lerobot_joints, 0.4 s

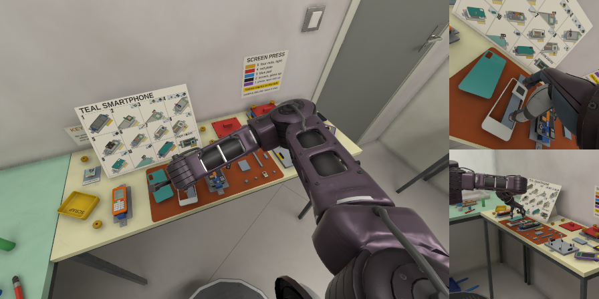R joints 81 25 -110 112 36 -79 107, 479 -19 53, 0 2 -100, 99 -10 0, 64, tips 13 4 105, 20 83 106, 5 78 105, -8 34 54, -18 33 48. Torso joints 612. Base. Head -20 49. Camera 125 -29 580, 62 -23 -75, -34 -94 0
{"j1.pos": 81.5, "j2.pos": 25.3, "j3.pos": -109.5, "j4.pos": 111.9, "j5.pos": 35.8, "j6.pos": -78.7, "j7.pos": 106.8, "grip.pos": 80, "thumb_x.pos": 12.7, "thumb_y.pos": 3.9, "thumb_z.pos": 105.3, "index_x.pos": 19.6, "index_y.pos": 83.5, "index_z.pos": 106.1, "middle_x.pos": 5.0, "middle_y.pos": 77.7, "middle_z.pos": 105.2, "ring_x.pos": -8.2, "ring_y.pos": 33.9, "ring_z.pos": 53.7, "little_x.pos": -17.7, "little_y.pos": 32.8, "little_z.pos": 48.3, "t1.pos": 612.5, "forward.pos": 0.0, "left.pos": 0.0, "turn_left.pos": 0.0, "pan.pos": -20.2, "tilt.pos": 48.6}

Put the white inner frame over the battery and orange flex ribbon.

{"j1.pos": 93.8, "j2.pos": 9.2, "j3.pos": -125.3, "j4.pos": 103.3, "j5.pos": 57.1, "j6.pos": -82.4, "j7.pos": 142.0, "grip.pos": 84, "thumb_x.pos": 12.6, "thumb_y.pos": -0.2, "thumb_z.pos": 104.7, "index_x.pos": 19.6, "index_y.pos": 79.5, "index_z.pos": 105.8, "middle_x.pos": 5.0, "middle_y.pos": 79.4, "middle_z.pos": 105.0, "ring_x.pos": -8.2, "ring_y.pos": 34.0, "ring_z.pos": 55.8, "little_x.pos": -18.1, "little_y.pos": 32.7, "little_z.pos": 50.4, "t1.pos": 616.1, "forward.pos": 0.0, "left.pos": -0.1, "turn_left.pos": 0.0, "pan.pos": -20.1, "tilt.pos": 48.6}
